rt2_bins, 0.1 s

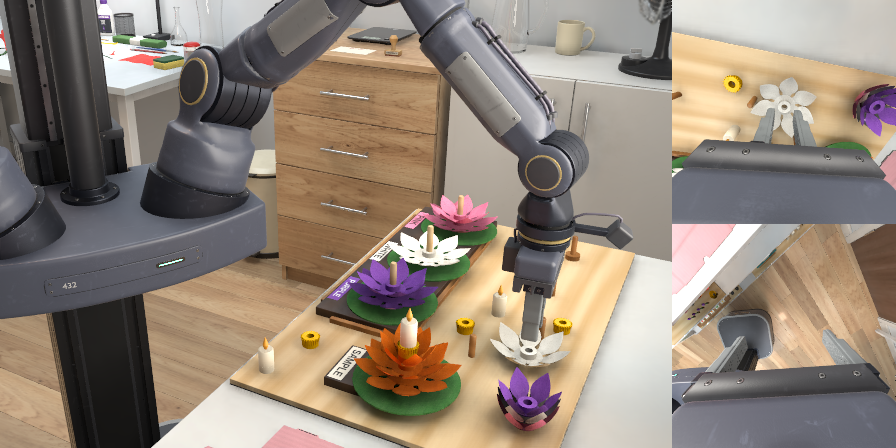R 395 -392 283, 0 0 -100, 0 -100 0, 110. L 509 437 59, 0 0 -100, 61 -79 0, 26. Base. Camera 1106 -193 585, -79 44 -42, 49 87 0

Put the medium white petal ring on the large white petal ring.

0 128 128 128 128 128 128 0 128 128 121 128 128 128 195 128 128 128
